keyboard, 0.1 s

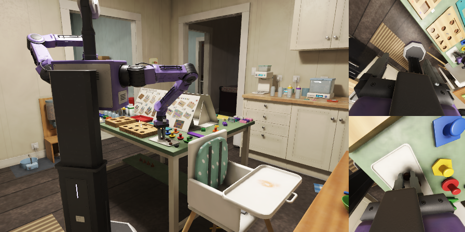R -89 484 1455, 0 100 0, 88 0 47, 19. L -601 44 1645, 0 100 0, 98 0 -18, 94. Base. Camera 504, 0 22 97, 100 0 0

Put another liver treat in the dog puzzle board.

R> r3 x3
